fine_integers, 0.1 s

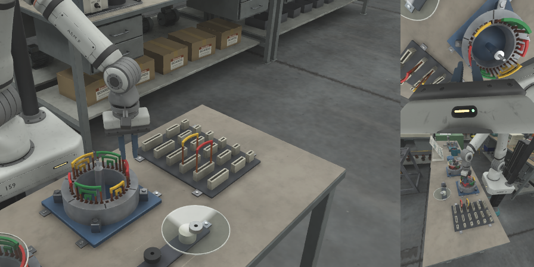R 435 189 1001, 0 1 -100, -48 -88 -1, 19. Camera 1246 -345 1675, -60 59 -54, 68 73 3
43511,18879,100081,-30294,7770,30,1910

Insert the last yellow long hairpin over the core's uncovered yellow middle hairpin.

43566,21547,102064,-29594,10114,16,1910
